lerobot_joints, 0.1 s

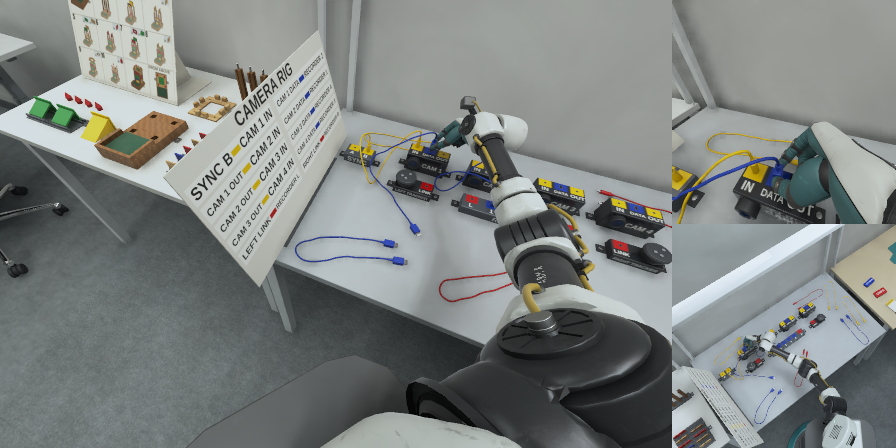R joints 31 51 56 58 -45 32, 560 -645 868, 47 37 -80, 64 -77 2, 4, tips 14 33 124, 17 59 125, 7 45 62, -10 43 55, -22 42 50. Torso joints 311. Base. Head -29 50. Camera 88 -42 1403, 52 -31 -80, -48 -88 3
{"j1.pos": 31.3, "j2.pos": 50.7, "j3.pos": 56.4, "j4.pos": 57.7, "j5.pos": -44.8, "j6.pos": 31.8, "grip.pos": 4, "thumb_x.pos": 14.4, "thumb_y.pos": 33.2, "thumb_z.pos": 123.8, "index_x.pos": 16.7, "index_y.pos": 58.6, "index_z.pos": 125.5, "middle_x.pos": 6.8, "middle_y.pos": 45.3, "middle_z.pos": 62.2, "ring_x.pos": -9.9, "ring_y.pos": 43.1, "ring_z.pos": 55.4, "little_x.pos": -22.2, "little_y.pos": 42.1, "little_z.pos": 50.4, "t1.pos": 311.1, "forward.pos": 0.0, "left.pos": 0.0, "turn_left.pos": 0.0, "pan.pos": -28.6, "tilt.pos": 49.7}

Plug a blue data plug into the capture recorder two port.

{"j1.pos": 31.1, "j2.pos": 50.5, "j3.pos": 56.2, "j4.pos": 57.7, "j5.pos": -44.7, "j6.pos": 31.7, "grip.pos": 0, "thumb_x.pos": 19.4, "thumb_y.pos": 62.2, "thumb_z.pos": 111.7, "index_x.pos": 20.8, "index_y.pos": 31.7, "index_z.pos": 112.8, "middle_x.pos": 6.8, "middle_y.pos": 45.3, "middle_z.pos": 62.2, "ring_x.pos": -10.2, "ring_y.pos": 43.0, "ring_z.pos": 55.8, "little_x.pos": -21.8, "little_y.pos": 42.2, "little_z.pos": 50.5, "t1.pos": 311.0, "forward.pos": 0.0, "left.pos": 0.0, "turn_left.pos": 0.0, "pan.pos": -28.6, "tilt.pos": 49.7}
